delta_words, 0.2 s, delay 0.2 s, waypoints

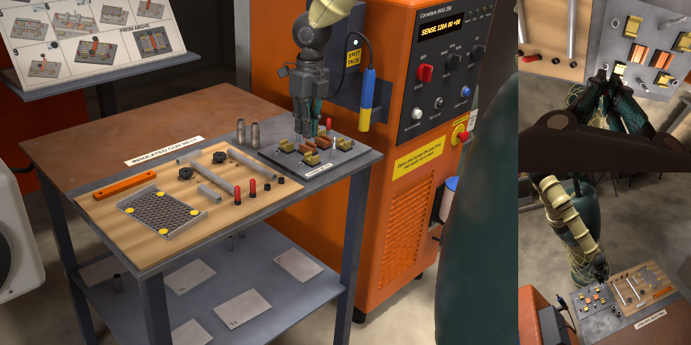R 110 517 1069, -1 100 -1, 81 1 59, 7. Camera 646, 0 52 86, 100 1 0

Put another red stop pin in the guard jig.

R right 80 up 10 away 70 ccw 2 close 7
